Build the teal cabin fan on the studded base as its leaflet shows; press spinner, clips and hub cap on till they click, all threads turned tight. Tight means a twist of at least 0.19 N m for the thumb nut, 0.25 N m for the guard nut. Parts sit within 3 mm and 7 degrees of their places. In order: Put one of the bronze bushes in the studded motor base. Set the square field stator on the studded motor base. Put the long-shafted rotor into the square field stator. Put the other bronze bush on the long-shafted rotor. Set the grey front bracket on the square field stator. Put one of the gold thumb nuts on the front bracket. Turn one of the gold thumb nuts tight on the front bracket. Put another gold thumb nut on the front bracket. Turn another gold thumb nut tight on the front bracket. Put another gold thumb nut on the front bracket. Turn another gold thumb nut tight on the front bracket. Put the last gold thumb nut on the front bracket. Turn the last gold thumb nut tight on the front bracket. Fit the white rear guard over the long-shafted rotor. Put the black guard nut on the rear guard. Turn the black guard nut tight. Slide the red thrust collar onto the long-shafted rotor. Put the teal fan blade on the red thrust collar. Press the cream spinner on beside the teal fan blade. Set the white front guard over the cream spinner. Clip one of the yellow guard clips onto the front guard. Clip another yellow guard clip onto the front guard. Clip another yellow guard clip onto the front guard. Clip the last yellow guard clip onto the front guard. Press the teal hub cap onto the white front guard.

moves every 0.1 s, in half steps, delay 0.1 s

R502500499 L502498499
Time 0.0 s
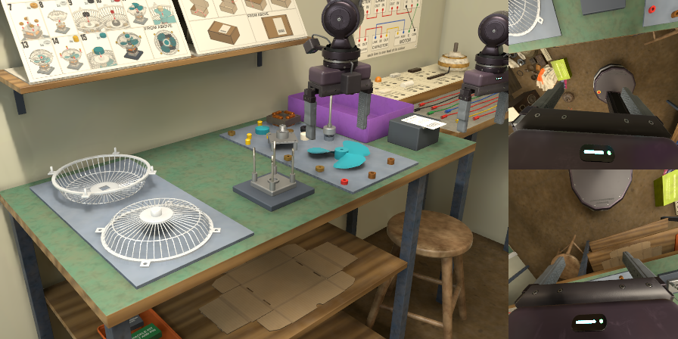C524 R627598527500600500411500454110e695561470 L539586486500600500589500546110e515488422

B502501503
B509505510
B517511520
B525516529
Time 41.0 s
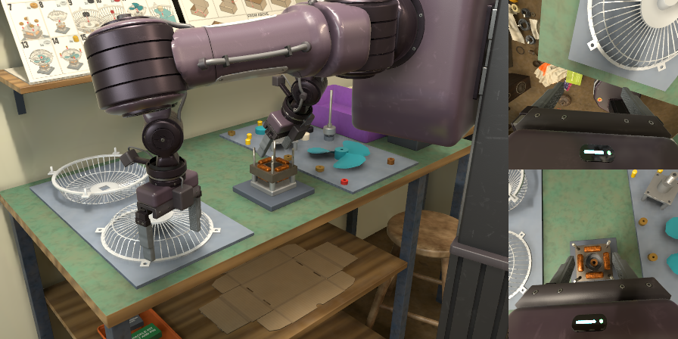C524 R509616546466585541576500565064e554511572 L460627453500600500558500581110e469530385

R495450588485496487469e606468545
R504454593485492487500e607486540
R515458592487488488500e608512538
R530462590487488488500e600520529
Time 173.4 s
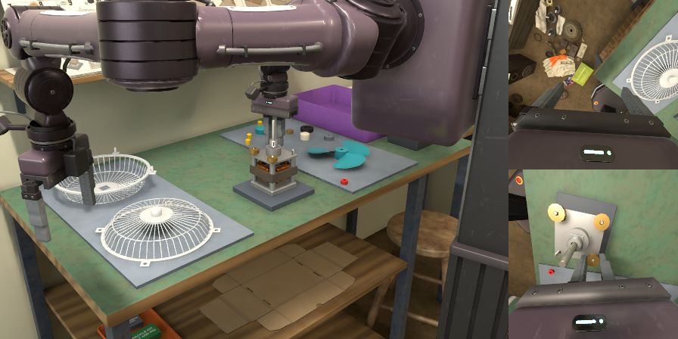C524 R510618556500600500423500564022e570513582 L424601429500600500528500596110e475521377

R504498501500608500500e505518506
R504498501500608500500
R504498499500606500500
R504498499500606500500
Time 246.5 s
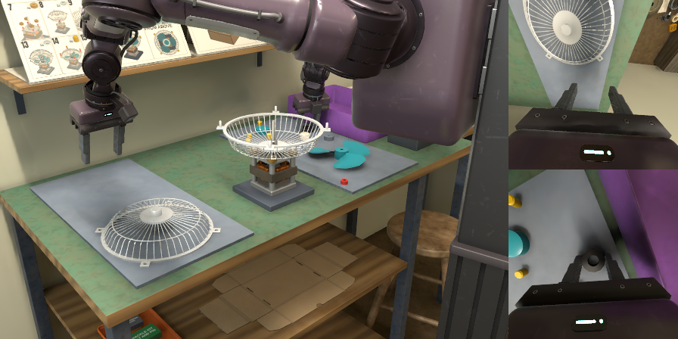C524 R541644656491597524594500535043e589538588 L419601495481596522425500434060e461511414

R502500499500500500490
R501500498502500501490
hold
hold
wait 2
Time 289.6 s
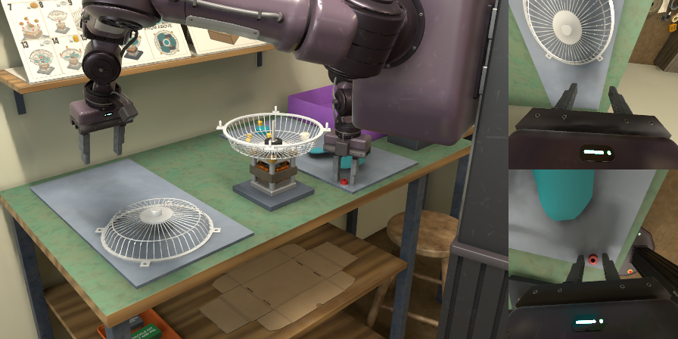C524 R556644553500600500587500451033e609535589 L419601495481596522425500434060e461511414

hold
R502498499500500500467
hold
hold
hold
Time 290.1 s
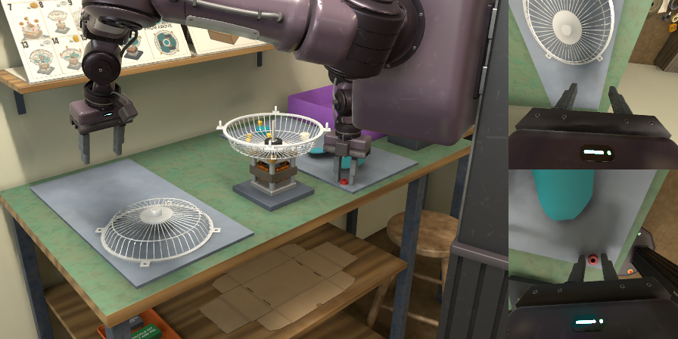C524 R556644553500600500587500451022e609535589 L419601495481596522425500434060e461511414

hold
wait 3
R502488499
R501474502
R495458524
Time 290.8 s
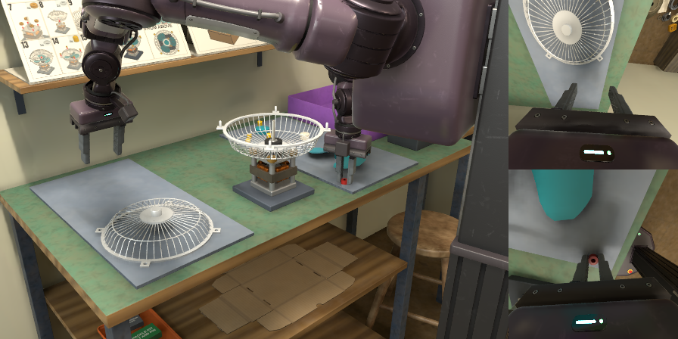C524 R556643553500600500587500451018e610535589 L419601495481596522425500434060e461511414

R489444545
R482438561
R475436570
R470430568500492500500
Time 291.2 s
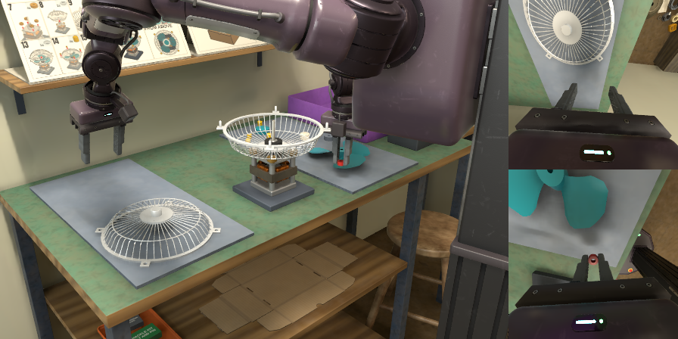C524 R554632562499600500587501451018e616530588 L419601495481596522425500434060e461511414

R466424559500482500500
R460418536501476498500
R455414512501474498500e458456507
R450414485500474500500e447440503
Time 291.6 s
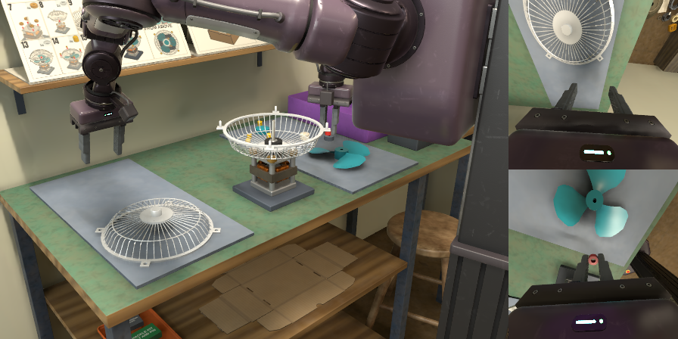C524 R546615575499600499592500461018e616525588 L419601495481596522425500434060e461511414

R449416466502474501500e440430499
R452424451500472500500e434420491
R450432442500472500500e432422484
R450438435500472500500e430428477
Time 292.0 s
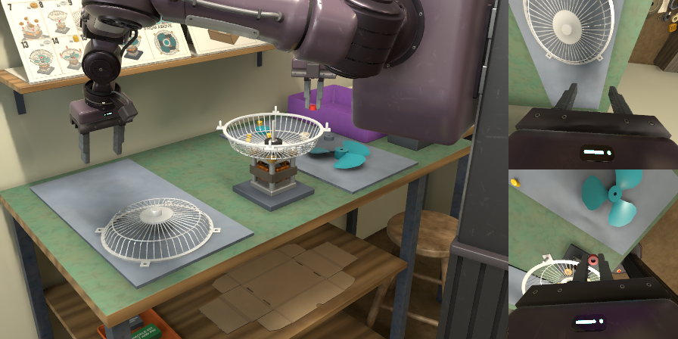C524 R535597569500600500598500481018e604510587 L419601495481596522425500434060e461511414

R447446430500472500500e427436472
R444460427500474500500
R440474426498474499500
R442502435498476501500
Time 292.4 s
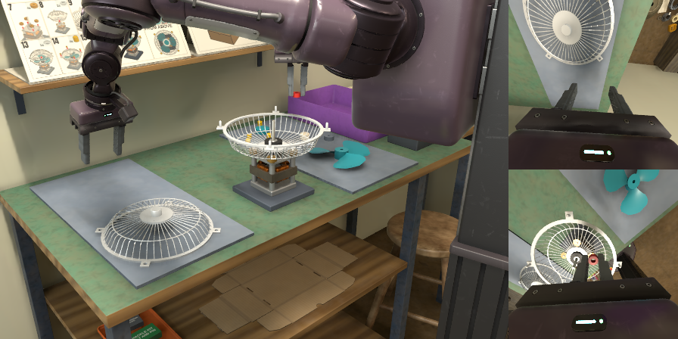C524 R522585554500600501600500503018e588496582 L419601495481596522425500434060e461511414

R448524449499480502500
R469530470499488502500
R489526488
R501514498
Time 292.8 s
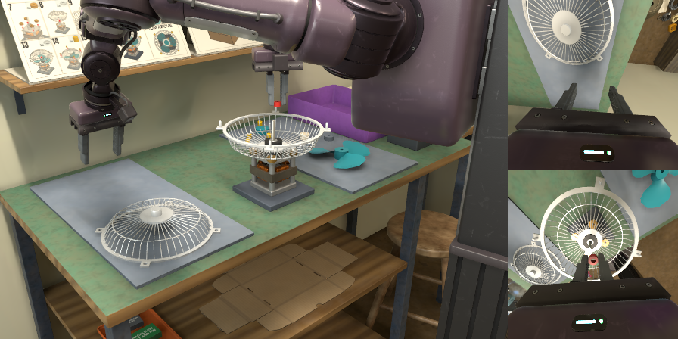C524 R511588543500600500598500517018e573496577 L419601495481596522425500434060e461511414

hold
R504498501500500500500
hold
R502500501
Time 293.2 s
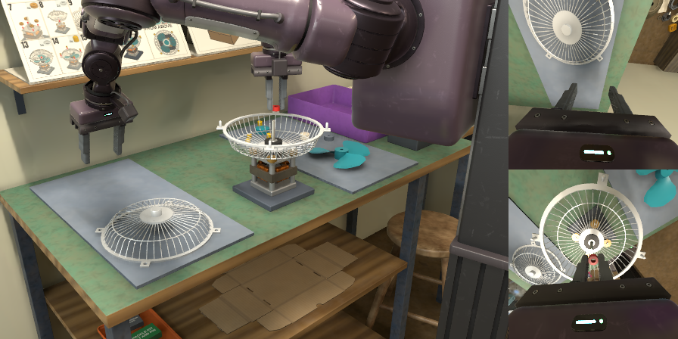C524 R511590542500600500598500517018e572497578 L419601495480596522425500434060e461511414

R499506504
R495512509e490502497
R498514508e492502498
R499512504
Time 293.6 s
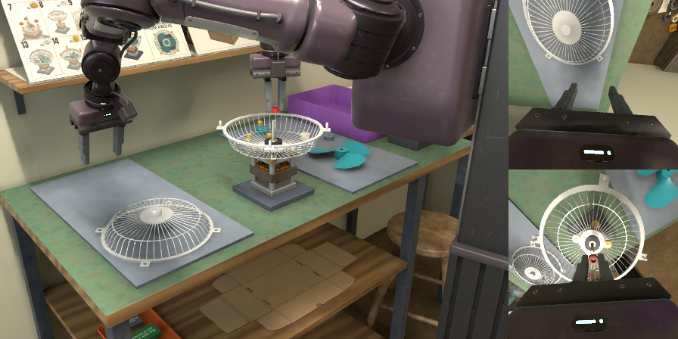C524 R510592543500600500598500518018e572497577 L419601495481596522425500434060e461511414

R502512501
R502510501
R502512501
R502512499
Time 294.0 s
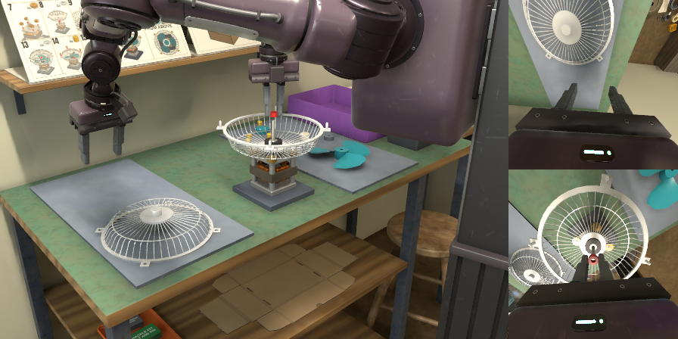C524 R509595544500600500598500517018e571498578 L419601495481596522425500434060e461511414

R504512499
R504510499
hold
R502502501
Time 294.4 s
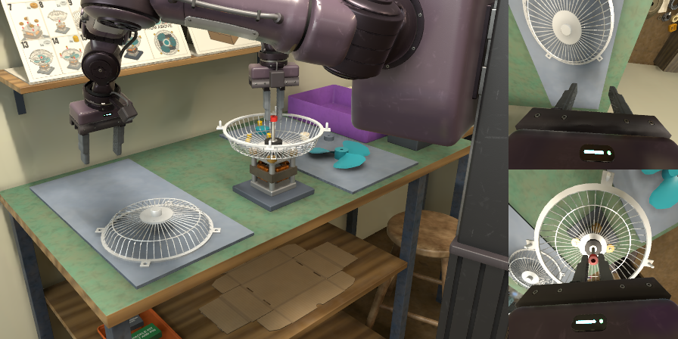C524 R509598544500600500598500518018e570500578 L419601495481596522425500434060e461511414

R502500501
hold
R502500501
R504510499
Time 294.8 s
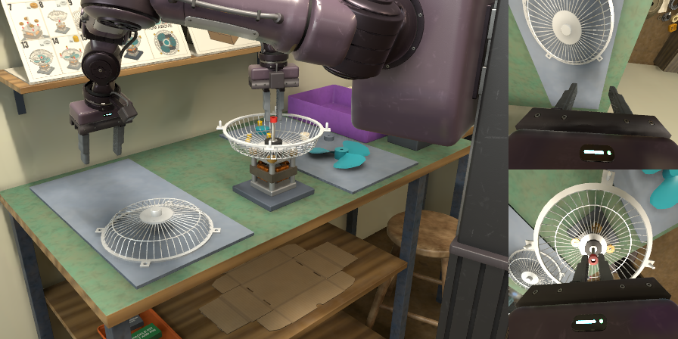C524 R509598544500600500598500518018e570500578 L419601495481596522425500434060e461511414

R504524499
R502538501
R502548501
R502540501
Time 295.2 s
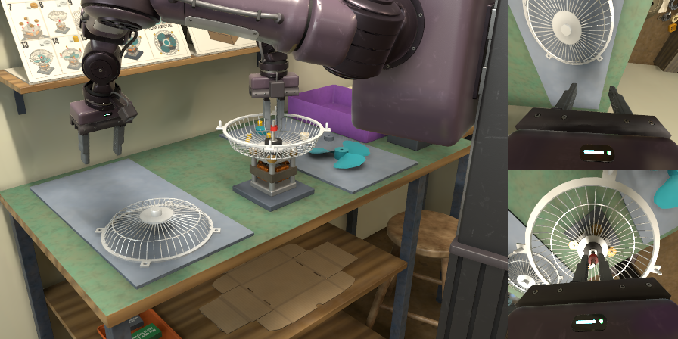C524 R509605544500600500598500518018e568503578 L419601495481596522425500434060e461511414

R502524499
hold
hold
R504498501
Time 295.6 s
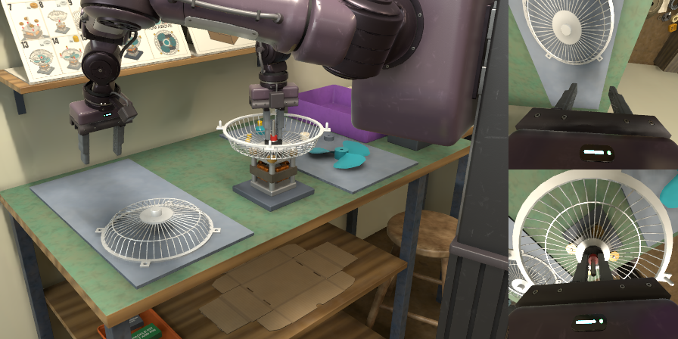C524 R509610544500600500598500518018e566506579 L419601495481596522425500434060e461511414

hold
R502500501
hold
R502498499500500500510
R502498499500500500509
hold
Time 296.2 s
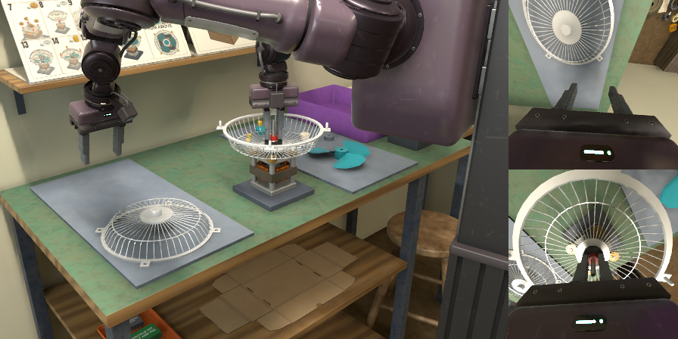C524 R509610544500600500598500518018e566506579 L419601495481596522425500434060e461511414

hold
hold
hold
R502492501
R502482501
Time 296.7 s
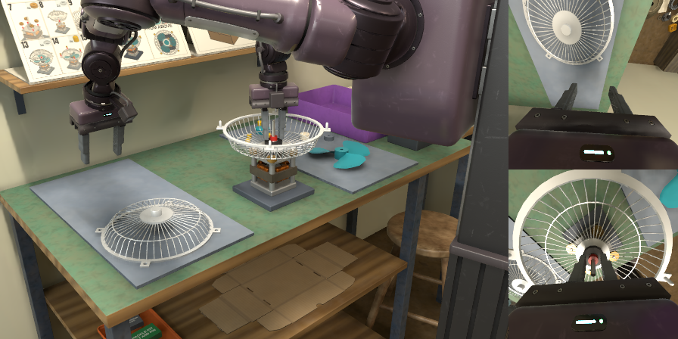C524 R509610544500600500598500518027e566506579 L419601495481596522425500434060e461511414

R504462501e509476496
R504438499e514466494
R516428511500500500527e531466501
R536434533500498500500e555474512
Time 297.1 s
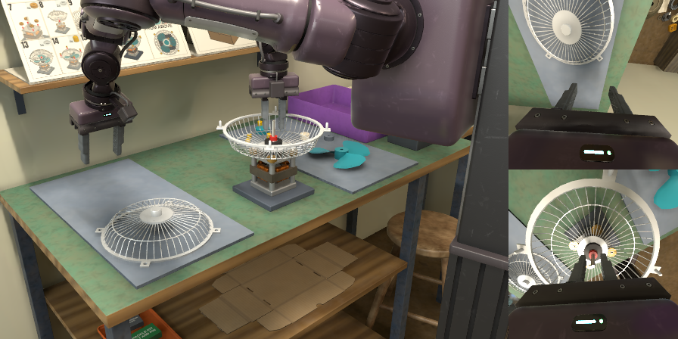C524 R509601544500600500598500517027e569501578 L419601495481596522425500434060e461511414

R555452554500494500500e574484519
R566478565500488500500e581496522
R571500571500484500500e583512522
R571514571500484500500e580522519
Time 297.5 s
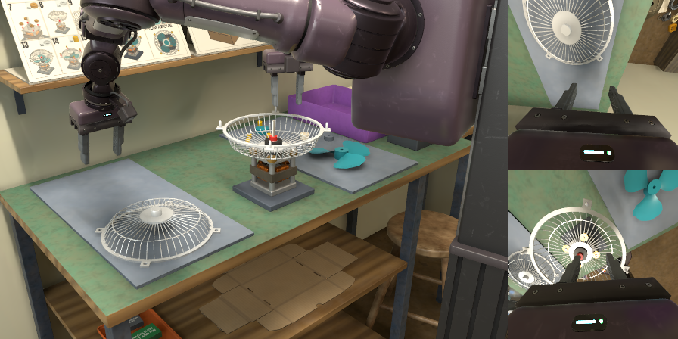C524 R520591555500600500597500522054e586497582 L419601495481596522425500434060e461511414

R570524566501486498500e575526516
R567534563501484498500e568530511
R565542563500484500500e564536508
R564546560502486501500e561540505
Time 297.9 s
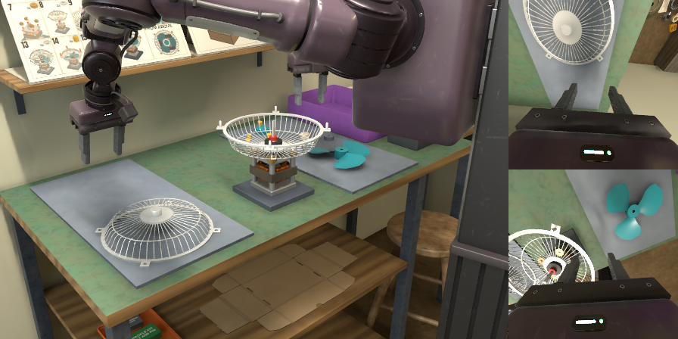C524 R535596570500600499594500534054e604503586 L419601495481596522425500434060e461511414

R560552557502484501500e555552504
R558558557502484501500e554560501
R555562554502484501500e549560498
R552566551500484500500e537556496
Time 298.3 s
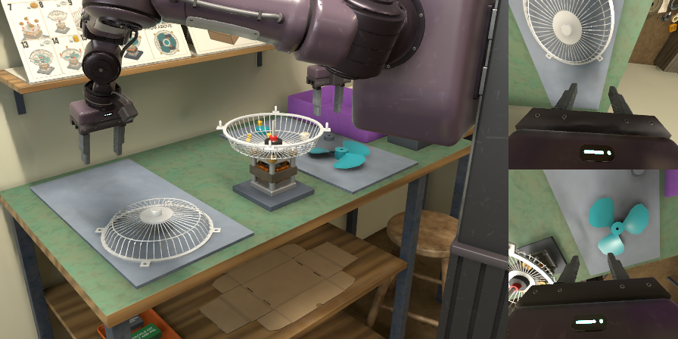C524 R549608584500600499589501545054e619515586 L419601495481596522425500434060e461511414

R549566546501486498500e524542497
R543562540502488499500e520528497
R530550527502490501500e511520499
R517534513e504510501
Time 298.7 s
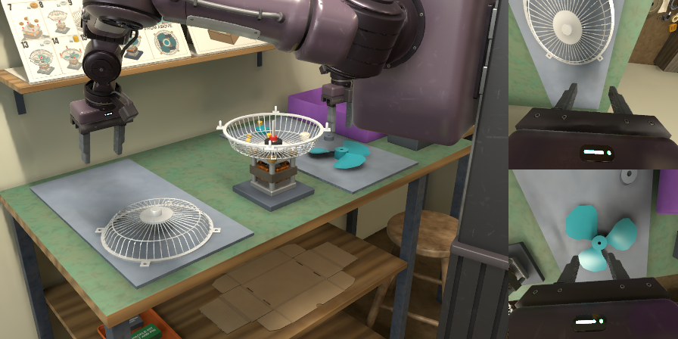C524 R559623594501600499584500555054e627525585 L419601495481596522425500434060e461511414

R507516504e495504503
R502504501e497500503
hold
hold
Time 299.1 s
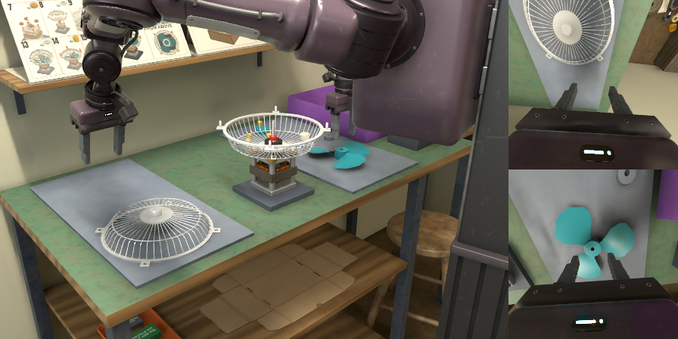C524 R562628597500600499582500557054e627527584 L419601495481596522425500434060e461511414

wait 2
R501498496
R500498494
hold
R501498498
hold
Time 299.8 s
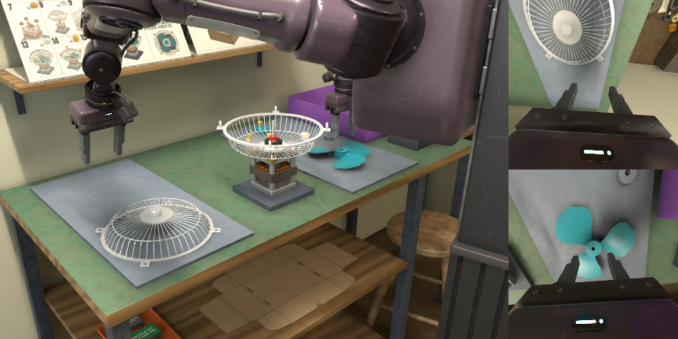C524 R561628596500600500582500557054e627527584 L419601495481596522425500434060e461511414

hold
R501506496
R503516497
R503528497
R503538497
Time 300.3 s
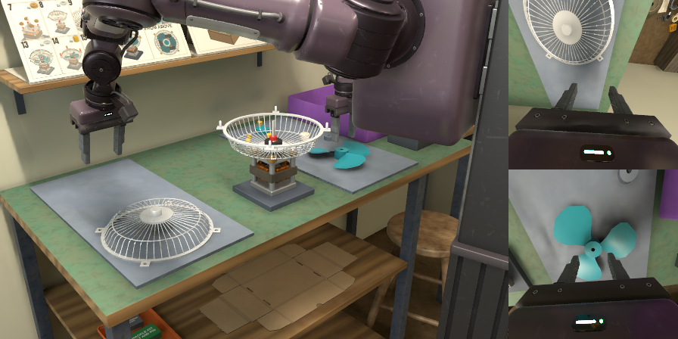C524 R562631596500600500582500557054e627527585 L419601495481596522425500434060e461511414

R503538497e486514504 Le498504506
R501530498
R501522498
R501516498
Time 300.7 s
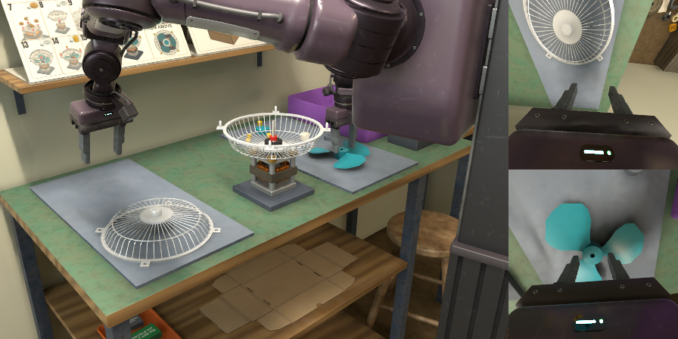C524 R562639596500600499582500557054e624529586 L419601495480596522425500434060e461511414

hold
R501500498
hold
R501498498502502501460
R501498498502502501460
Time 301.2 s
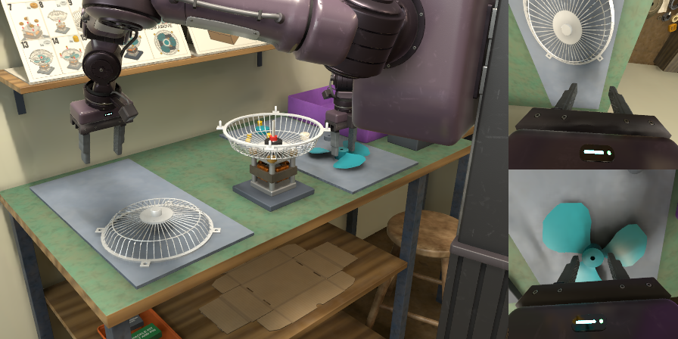C524 R562641596500600500582500557054e623530586 L419601495480596522425500434060e461511414

R501498498500500500460
hold
R502498499500500500460
R502498499500500500490
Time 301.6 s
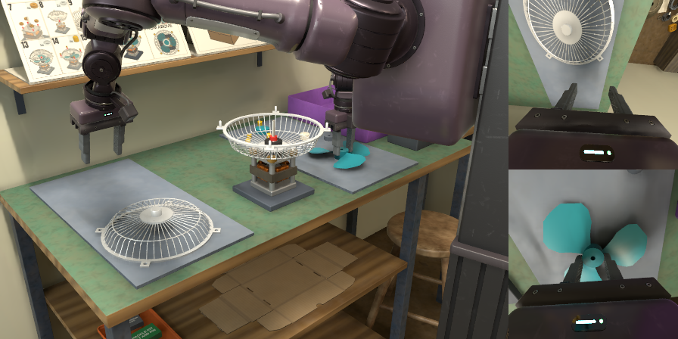C524 R562641596500600500583500556039e623530586 L419601495481596522425500434060e461511414

R501498498500500500490
R501498498500500500490
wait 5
R501486498
R501470496
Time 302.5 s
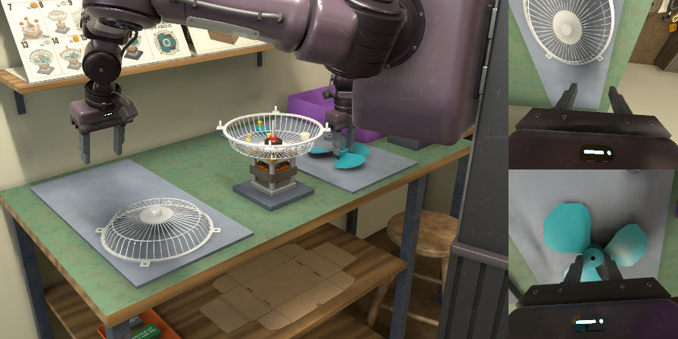C524 R562641596500600500583500556039e623530586 L419601495481596522425500434060e461511414

R498444493
R496420491
R492406485
R488400478
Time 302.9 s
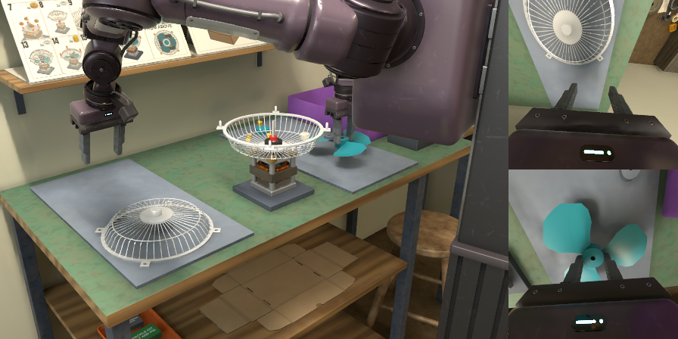C524 R561629595500600500583500556039e628528584 L419601495481596522425500434060e461511414

R481400472
R476406468e486474504
R474424467e472462509
R475440470e472454509
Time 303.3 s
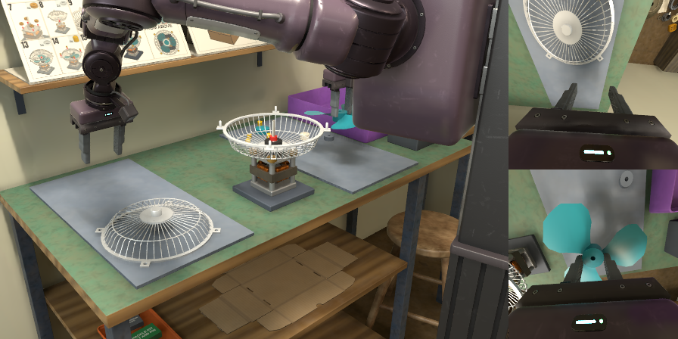C524 R557608590500600500583500556039e629525584 L419601495481596522425500434060e461511414

R477448470e469450506
R472444461e465448504
R459436446e453444505
R448438437e434438504
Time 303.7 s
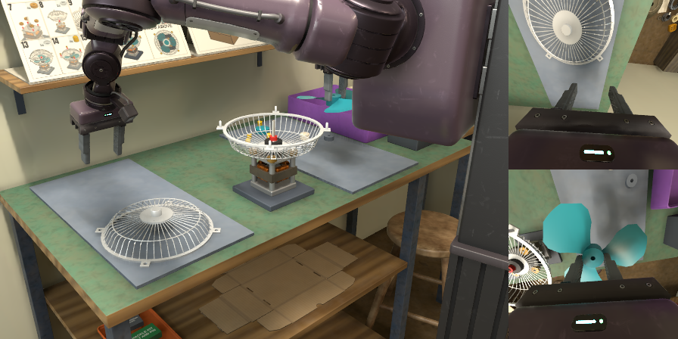C524 R551595583500600500583500556039e624515585 L419601495481596522425500434060e461512414

R439446430e427434500
R436456425e421432492
R435464423e418430482
R435472423e414446481
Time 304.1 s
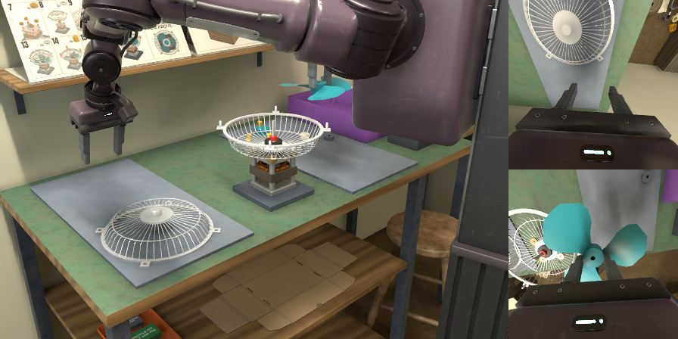C524 R538583568501600501583499556039e609500584 L419601495481596522425500434060e461512414

R433478422e412462481
R434490420e407472477
R434500420e406482473
R440512426e412494474
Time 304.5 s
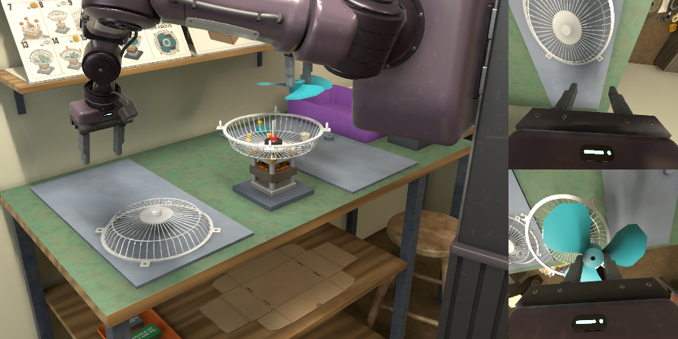C524 R523579551501600501583499556039e589490579 L419601495481596522425500434060e461511414

R450528435e419506476
R467534455e440512483
R486530477
R498518493
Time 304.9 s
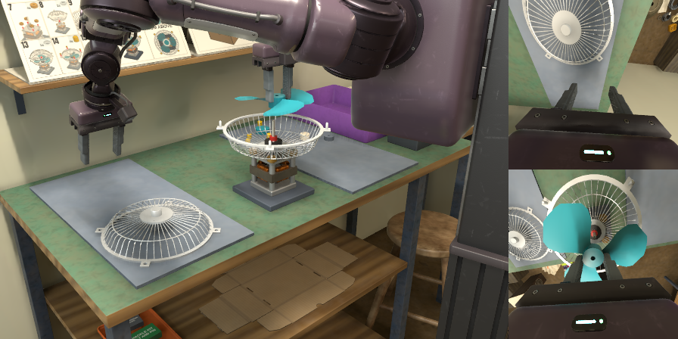C524 R511584536501600500583499556039e572490574 L419601495481596522425500434060e461512414

hold
hold
hold
hold
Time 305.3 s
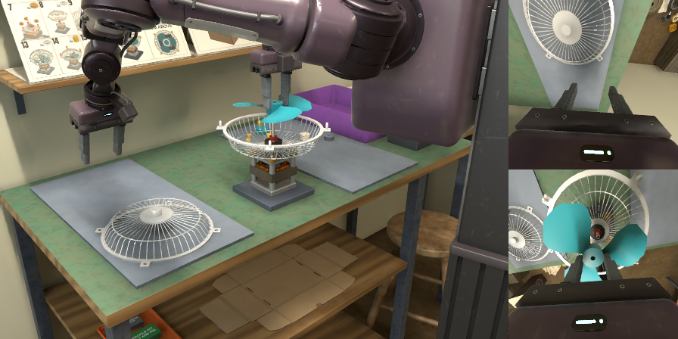C524 R511587536500600500583500556039e570491573 L419601495481596522425500434060e461512414

hold
hold
R505498504
hold
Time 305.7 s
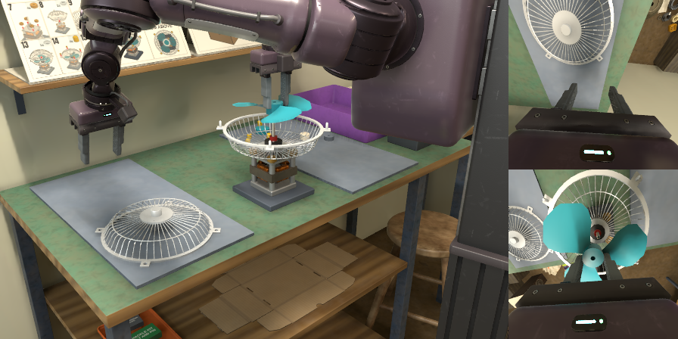C524 R511587536500600500583500556039e570491573 L419601495481596522425500434060e461512414

R504500501
hold
hold
R502502509
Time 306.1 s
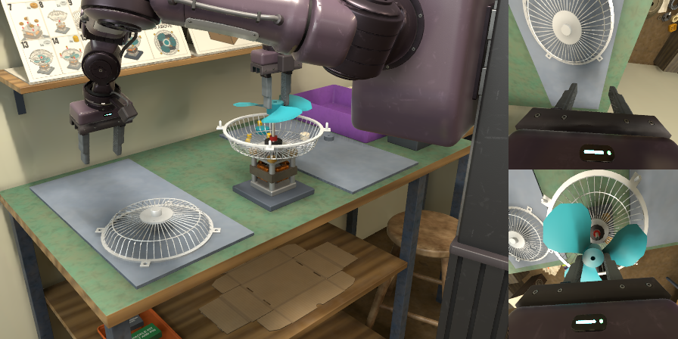C524 R511587536500600500583500556039e570492574 L419601495481596522425500434060e461512414

R501506519
R500510527
R501512532
R502510521
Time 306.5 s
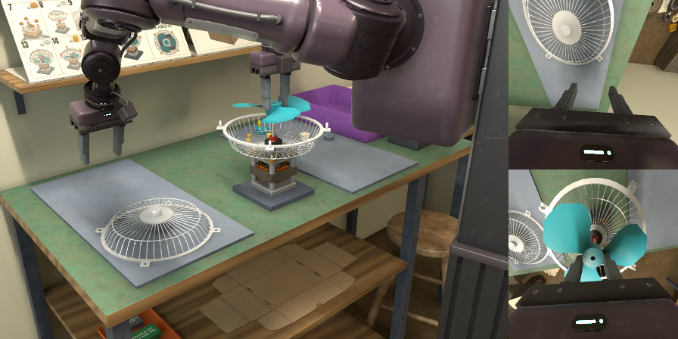C524 R510589541500600500583500556039e571493575 L419601495481596522425500434060e461512414

R502506507
R502506501
R502506501
R504506501
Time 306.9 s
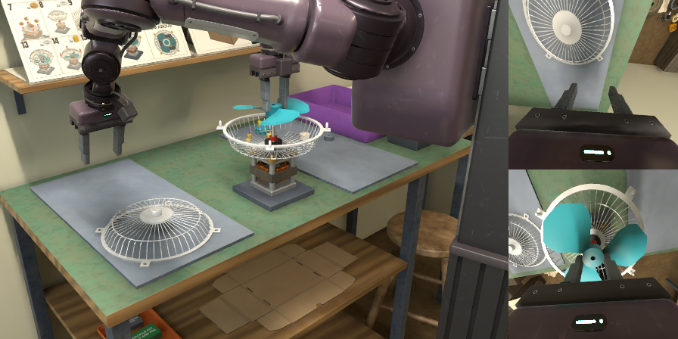C524 R510591543500600500583500556039e572494576 L419601495481596522425500434060e461512414

R504506499
R502508499
R502510499
R502510501
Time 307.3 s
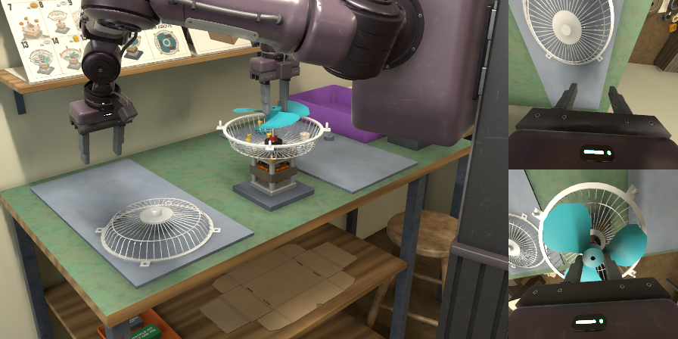C524 R510593543500600500583500556039e571495576 L419601495481596522425500434060e461512414

R502510501
hold
hold
hold
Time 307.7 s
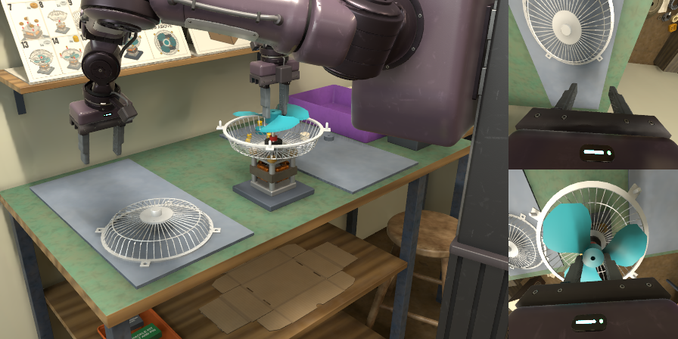C524 R510595543500600500583500556039e570496576 L419601495481596522425500434060e461512414

R504508499
R504520499
R502530499
R502536501
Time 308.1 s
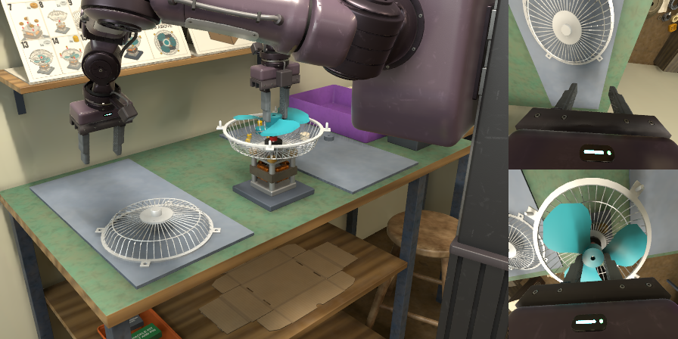C524 R510598543500600500583500556039e570497577 L419601495481596522425500434060e461512414

R502530501e485512500
R502518501e488504497
R504508499
hold
